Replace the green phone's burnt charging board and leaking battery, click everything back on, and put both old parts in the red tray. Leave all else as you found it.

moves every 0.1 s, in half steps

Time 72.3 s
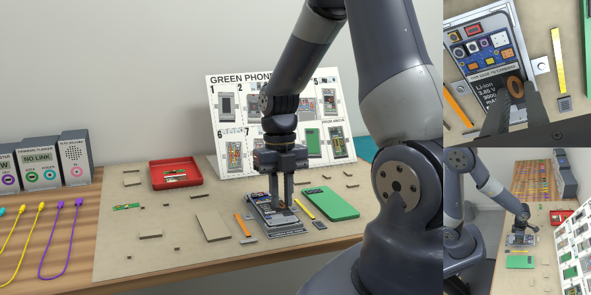C520 R530600433504599484597500525020e546470400

R500498498
R496486498
R484476501
R452480506504498502500
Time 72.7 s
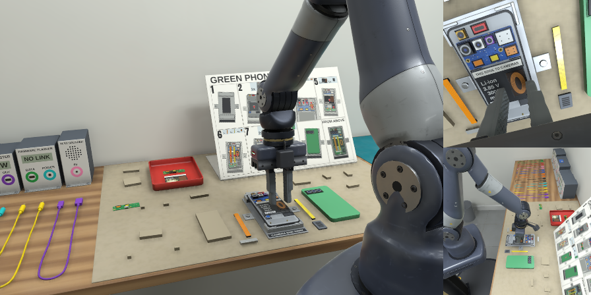C520 R528598433504599484597500525024e547469398

R422488508
R408494509504498502500
R404498510504498502500
R402498508504498502500
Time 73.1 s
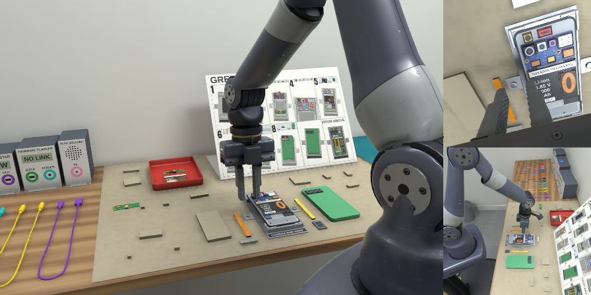C520 R509596435503599488596500526024e538472398

R400500508504500502500
R400500510506500502500
R402498510506498503500
R402498510504498504500
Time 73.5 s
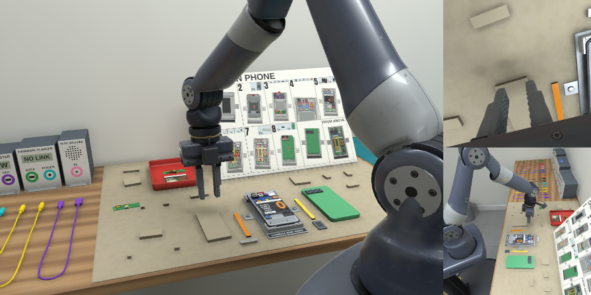C520 R487596437503600492596500527024e527477399

R402498510504498504500
R404498510504498502500
R402498510506498502500
R400500510506498503500
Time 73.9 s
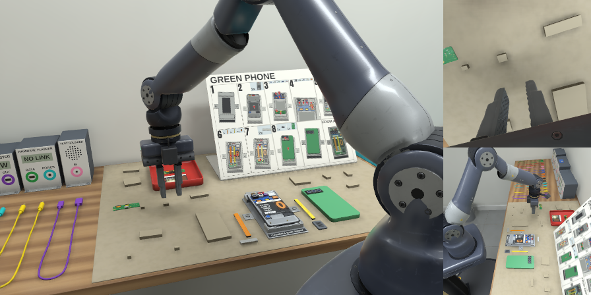C520 R465596440502600495596499529024e516484400

R402500510504498504500
R406504510504498502500
R414512509504500502500
R444524505504500502500
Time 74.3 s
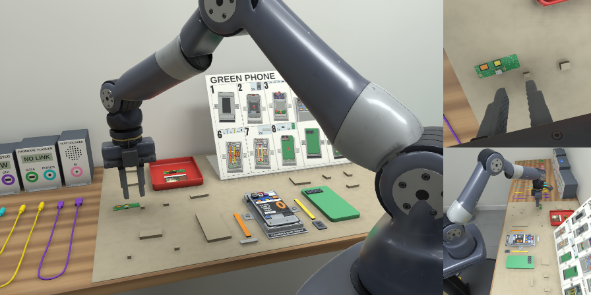C520 R444598442501600499596499529024e504496401

R474532502
R494520500
hold
hold
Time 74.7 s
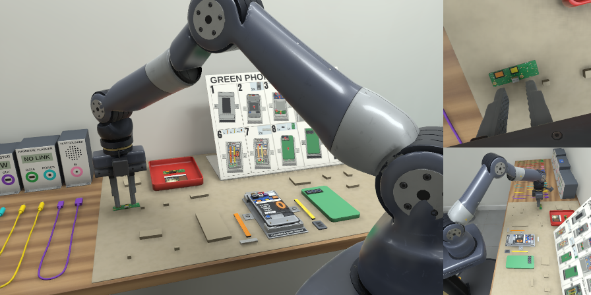C520 R440602442501600500596499530024e501500402

R502498500500500502500
hold
hold
R502508500
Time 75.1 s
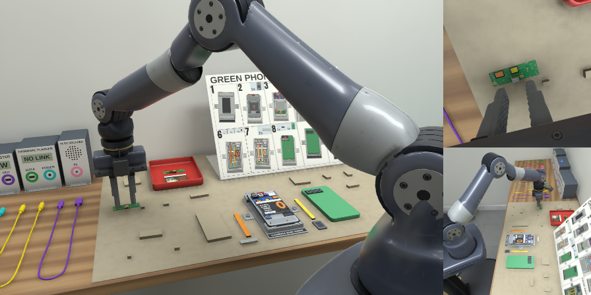C520 R440602442500600500596500530024e501500402

R504518500
R504518498
R504510498
hold
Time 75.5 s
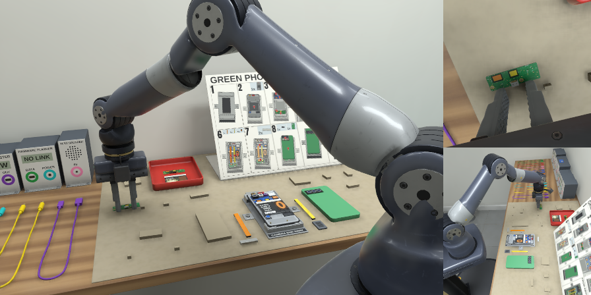C520 R440606442500600500596500530024e501501402

R502500500
R502498500500500500497
hold
R502498500500500500497
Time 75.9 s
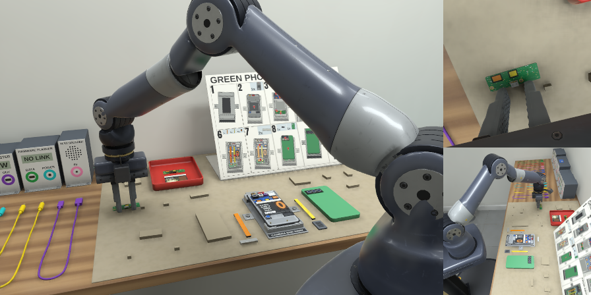C520 R440606442500600500596500530021e500501402

hold
R502498500500500500497
hold
R502498500500500502497
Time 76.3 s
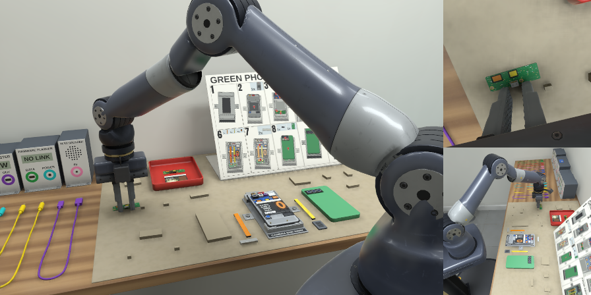C520 R440606442500600500596500530016e500501402

hold
R502498500500500500497
hold
R502498500500500500497
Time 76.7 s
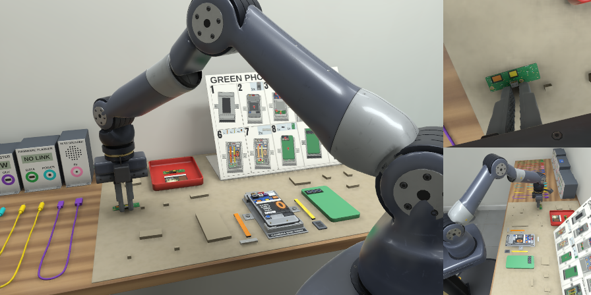C520 R440606442500600500596500530009e500501402

hold
hold
hold
R504480498
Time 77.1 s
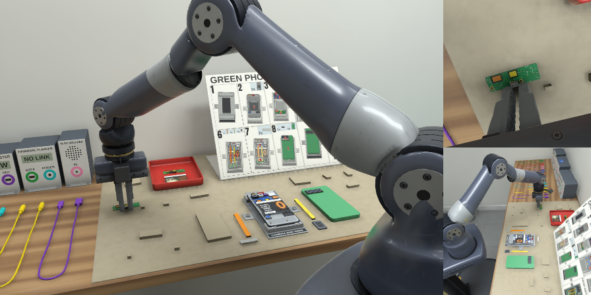C520 R440606442500600500596500530008e500501402

R510462497
R537454489
R569456480500502500500
R592470474
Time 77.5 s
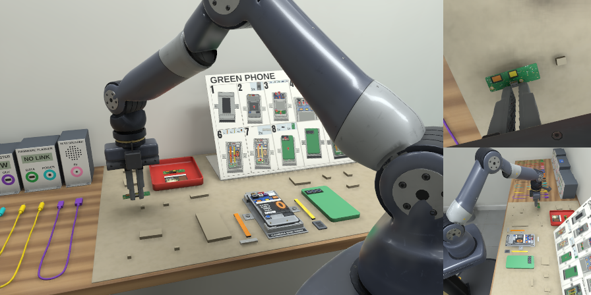C520 R450596439500600500596500529008e507492399

R604490471
R606500471500502500500
R606500469
R604498471
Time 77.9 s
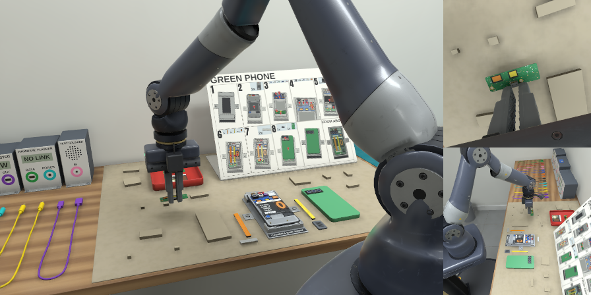C520 R473596432499600500596501528008e520479395

R604498471500502498500
R604500471
R606500469
R602500470500502500500
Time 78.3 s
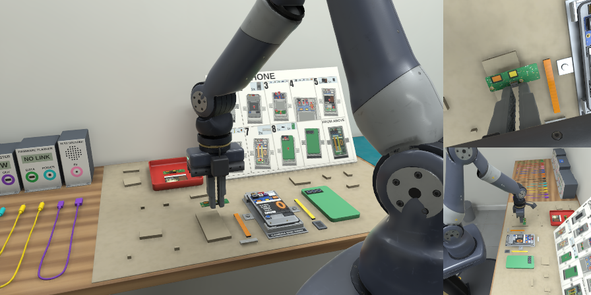C520 R496596426500600500596500527008e532470390

R602500470
R604500471
R604500471500502498500
R596502472
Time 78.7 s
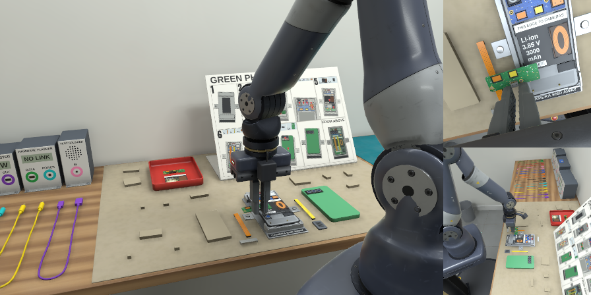C520 R519596419500600500597500526008e544465385

R588508475
R557516485
R528522494
R510516497
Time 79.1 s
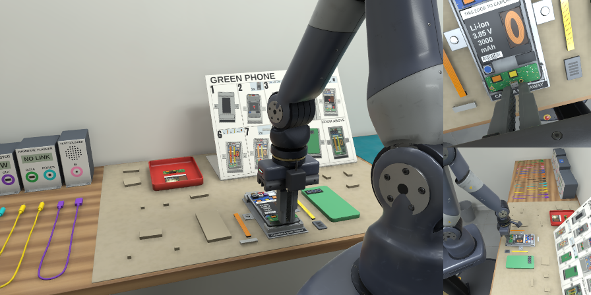C520 R529600416500600500597500526008e549464385

hold
R500500500
hold
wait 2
R500502500500502500500
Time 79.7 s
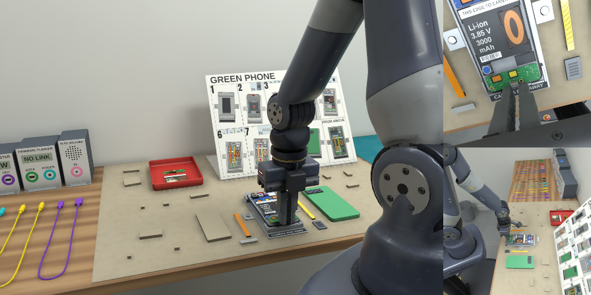C520 R529600416500600500597500525008e548464386

R498504500
R498504500
R500504500
hold
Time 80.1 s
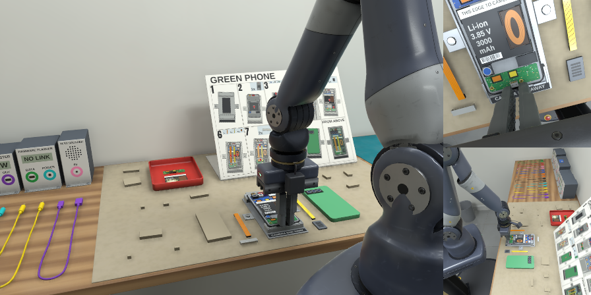C520 R529601416500600500597500525008e547465387

hold
R502500500498500500505
hold
hold
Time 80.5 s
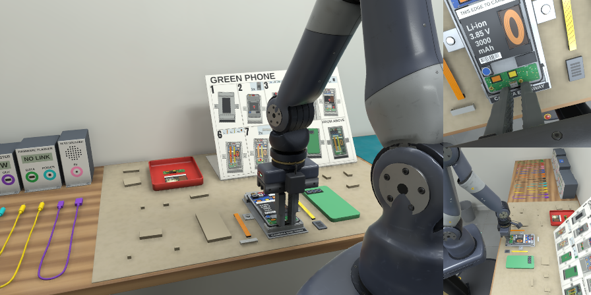C520 R529601416500600499597500525013e547465387

hold
R500498500
R502486502
R510476503
R537474509
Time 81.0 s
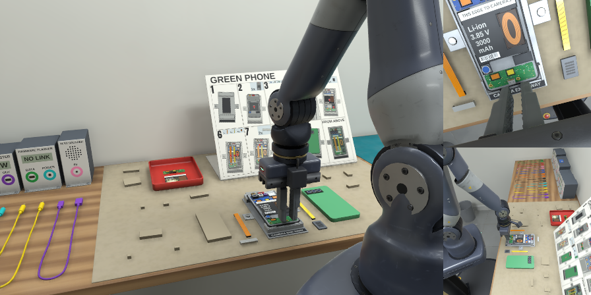C520 R531598417500600499597500525013e550463385

R564482517502500500515
R578498522
R574514522
R551526516
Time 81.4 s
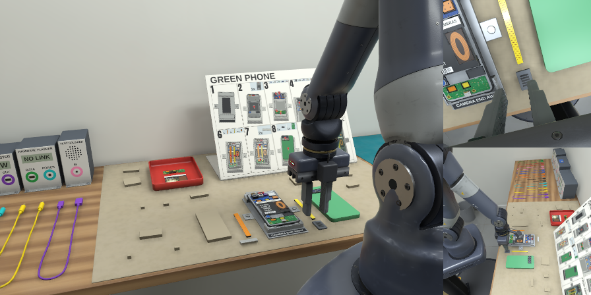C520 R545598420500600500597500525028e557463385

R523532506
R508522501
hold
hold
hold
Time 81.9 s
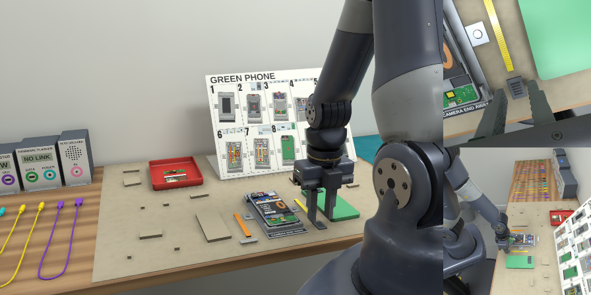C520 R548602421500600500597500525028e556464390

R500510500
R500518500
R500516500
R500510500
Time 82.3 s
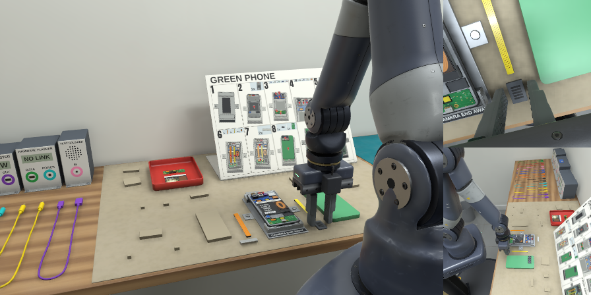C520 R548605421500600500597500525028e555466394

R500506500
R500502500
hold
R500498500500498502497
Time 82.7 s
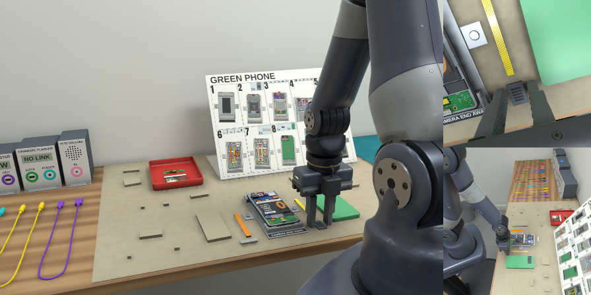C520 R548606421500600500597500525028e555466395

hold
R502500500500500500497
R502500500500500500497
R500500500500500500500
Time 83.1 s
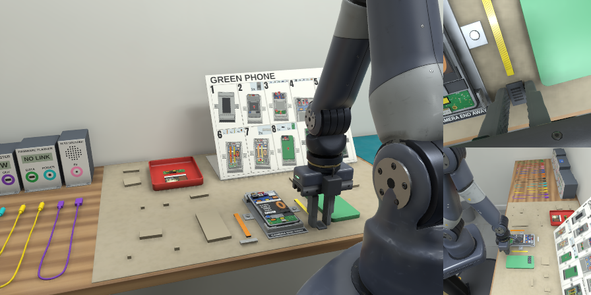C520 R548605421500600500597500526022e555466395

R500500500500500500497
hold
R500500500500500500497
hold
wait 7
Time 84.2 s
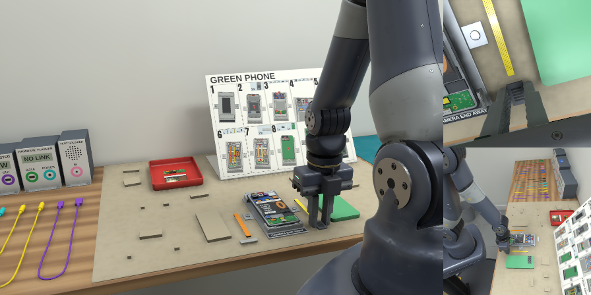C520 R548605421500600500597500526019e555466395

R498486498
R494470500
R474458504
R452456506
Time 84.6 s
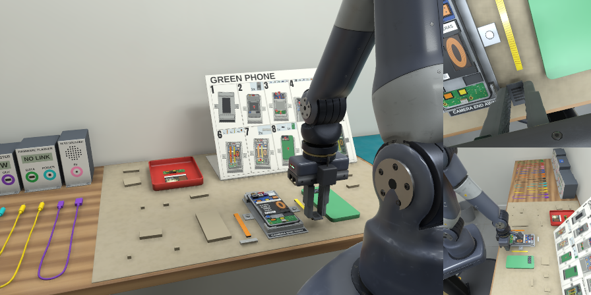C520 R545600422500600500597500525019e556464388

R439474509
R439500509500502500500
R456516508
R478520504
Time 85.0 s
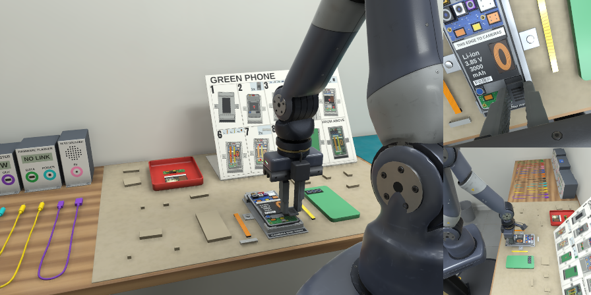C520 R533599424500600500597500525019e551464388

R494514500
R500504500
hold
hold
R500502500
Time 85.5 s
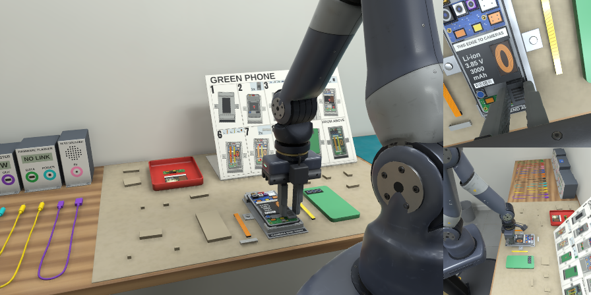C520 R532600424500600500597500525019e550465390

R502504500
R500504500
hold
hold
R500500500500500502505
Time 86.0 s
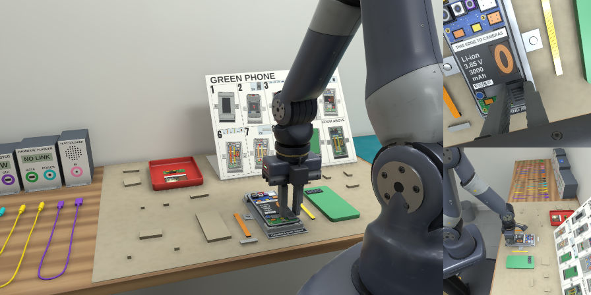C520 R532601424500600500597500525019e549465390

hold
hold
hold
R502498500
R502492500
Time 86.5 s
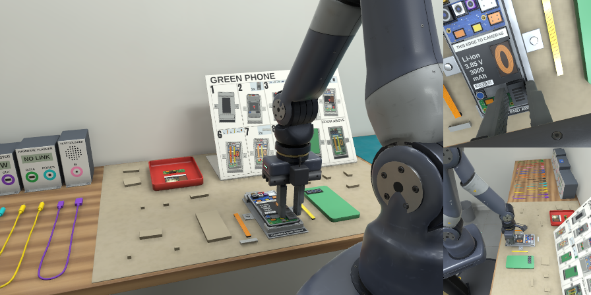C520 R532601424499600501597501525024e550465390

R502490498
R502496496
R502500496500500498500
hold
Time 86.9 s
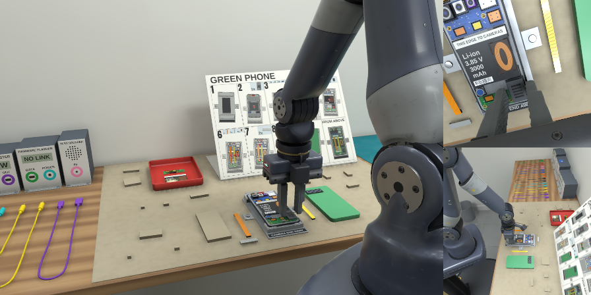C520 R533599423500600501597500525024e550465389

hold
hold
R500500498498500500488
hold
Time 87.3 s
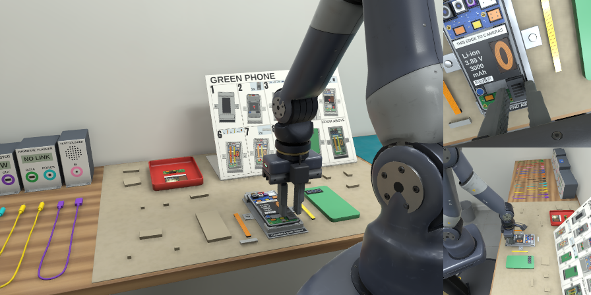C520 R532600423500600500597500525018e550465389

R502500500
hold
R500506500
R500518500
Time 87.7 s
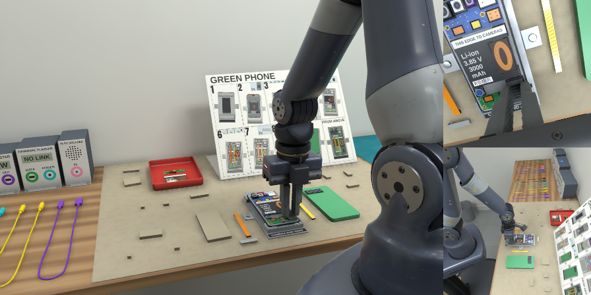C520 R533600423500600500597500525012e550465390

R500518500
R500516500
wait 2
R500498502
R503482508
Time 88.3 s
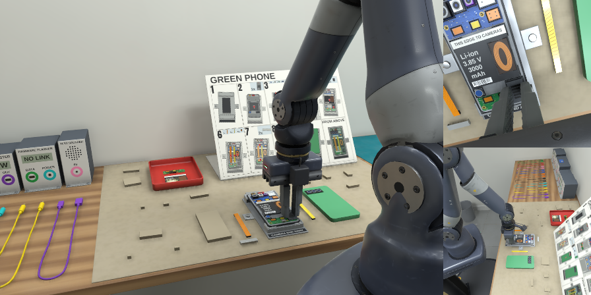C520 R533600423500600500597500525012e550465390

R516474543498500500500
R530478578496500500504
R536492595496500498500
R534506594496500498500
